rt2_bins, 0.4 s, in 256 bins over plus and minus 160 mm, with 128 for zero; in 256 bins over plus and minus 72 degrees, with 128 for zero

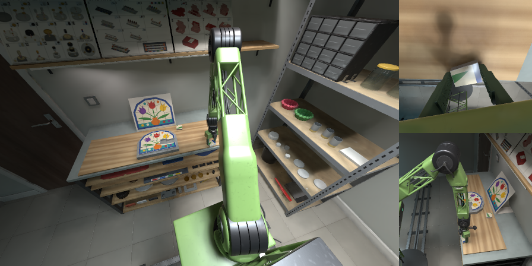R 667 -174 908, 0 0 -100, 20 -98 0, 58. Base. Camera 16 167 1740, 67 -24 -70, -34 -94 0

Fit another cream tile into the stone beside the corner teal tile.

0 132 137 165 128 128 126 138 128 128 128
